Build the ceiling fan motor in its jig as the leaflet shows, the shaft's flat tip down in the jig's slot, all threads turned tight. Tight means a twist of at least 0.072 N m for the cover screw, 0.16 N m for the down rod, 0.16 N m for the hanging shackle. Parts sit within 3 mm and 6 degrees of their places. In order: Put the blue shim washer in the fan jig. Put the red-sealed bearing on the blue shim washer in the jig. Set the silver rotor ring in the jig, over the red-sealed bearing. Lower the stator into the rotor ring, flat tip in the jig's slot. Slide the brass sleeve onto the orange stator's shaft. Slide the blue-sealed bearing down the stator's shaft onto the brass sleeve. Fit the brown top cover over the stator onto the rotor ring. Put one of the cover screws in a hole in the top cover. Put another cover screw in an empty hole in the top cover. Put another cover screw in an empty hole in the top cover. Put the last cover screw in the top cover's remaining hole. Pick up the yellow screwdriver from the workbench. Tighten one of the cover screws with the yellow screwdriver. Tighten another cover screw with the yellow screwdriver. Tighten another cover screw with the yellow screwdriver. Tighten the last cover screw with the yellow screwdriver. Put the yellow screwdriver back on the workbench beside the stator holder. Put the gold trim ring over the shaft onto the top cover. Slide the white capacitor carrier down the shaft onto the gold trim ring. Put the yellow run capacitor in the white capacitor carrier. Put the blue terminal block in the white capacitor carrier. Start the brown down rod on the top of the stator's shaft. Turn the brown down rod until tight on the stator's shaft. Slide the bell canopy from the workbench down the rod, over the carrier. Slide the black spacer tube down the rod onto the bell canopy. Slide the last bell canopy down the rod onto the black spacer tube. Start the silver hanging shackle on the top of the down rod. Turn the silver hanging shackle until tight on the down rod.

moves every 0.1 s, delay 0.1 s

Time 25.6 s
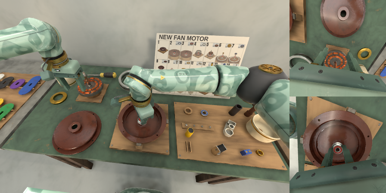C551 R496614311500600500458500591030e567551300 L425592336500600500400500508060e377537282 E506550

hold
hold
R500502500500500500510
R500501500500500500508
R500496499e501499500
R500490499500500500460e501496500
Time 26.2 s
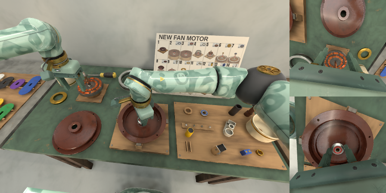C551 R495615311500600500458500591040e566552300 L425592336500600500400500508060e377537282 E506550

hold
R500498500
hold
hold
R500505499
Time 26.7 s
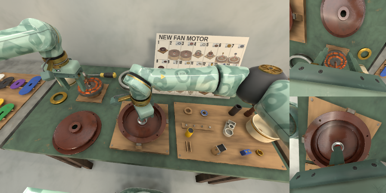C551 R495612311500600500458500591000e567551300 L425592336500600500400500508060e377537282 E506550

R500510500
R500512500
R500513500
R500517500
R501520500
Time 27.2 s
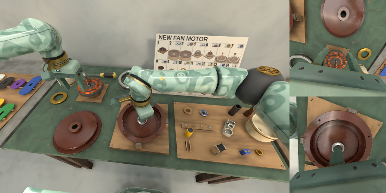C551 R495614311500600500458500591000e566552301 L425592337500600500400500508060e377537283 E506550

R500518500
hold
hold
hold
R500500500 L517508510500514500494
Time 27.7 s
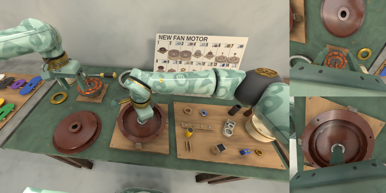C551 R495616311500600500458500591000e566553301 L425592337500600500400500508060e377537283 E506550

R500485500500501500500 L535515520500527500487
R502469500500509500500 L545518525500534500500
R505461498501518501510 L545517523501534500481
R513472495501527501507 L544517522501535500500
R522487494500533500500e523503496 L544518523501535500489
